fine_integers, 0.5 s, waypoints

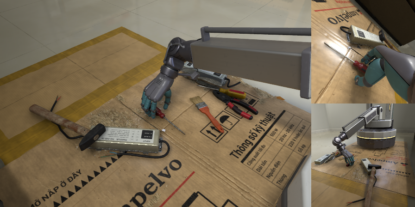R 759 -34 24, 0 0 -100, 7 100 0, 51, tips 15 15 122, 21 79 123, 4 82 123, -12 83 119, -28 85 105. Camera 325 434 655, 51 -53 -68, -72 -69 0
75900,-3370,2404,-1062,-31373,-6,5058,1537,1515,12174,2089,7920,12304,413,8226,12299,-1238,8287,11936,-2779,8509,10535

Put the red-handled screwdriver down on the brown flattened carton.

75893,-3367,2419,-1061,-31372,-5,4356,1521,1760,12203,2087,7479,12307,415,7543,12303,-1236,7599,11938,-2786,8310,10623
